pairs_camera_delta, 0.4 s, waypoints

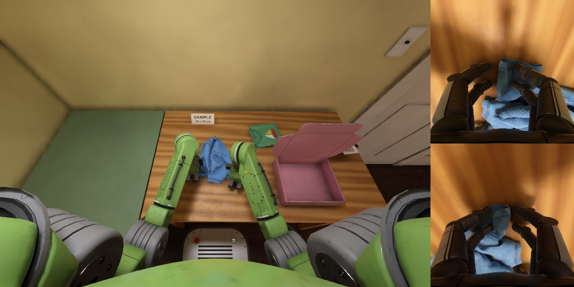R 98 171 769, 0 54 84, -28 81 -52, 36, tips 18 -26 146, 18 26 146, -18 26 147, -18 -25 146. L -100 144 785, 1 54 84, 0 -84 54, 35, tips 18 26 146, 18 -26 147, -18 -26 146, -18 26 147. Base. Head 0 57. Camera 755, 0 -54 -84

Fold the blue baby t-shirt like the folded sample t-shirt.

R: position x=+1 y=+0 z=+2 rotation rx=-0.3 ry=+0.0 rz=-0.1 grip=-10 thumb thumb_x=+0 thumb_y=+5 thumb_z=+0 index index_x=+0 index_y=-5 index_z=+0 middle middle_x=+0 middle_y=-7 middle_z=+0 ring ring_x=+0 ring_y=+4 ring_z=+1 | L: position x=+0 y=+0 z=+2 rotation rx=-0.1 ry=+0.0 rz=+0.0 grip=-11 thumb thumb_x=+0 thumb_y=-4 thumb_z=+0 index index_x=+0 index_y=+7 index_z=+0 middle middle_x=+0 middle_y=+5 middle_z=+0 ring ring_x=+0 ring_y=-5 ring_z=+0 | head pan=+0.1 tilt=+0.0
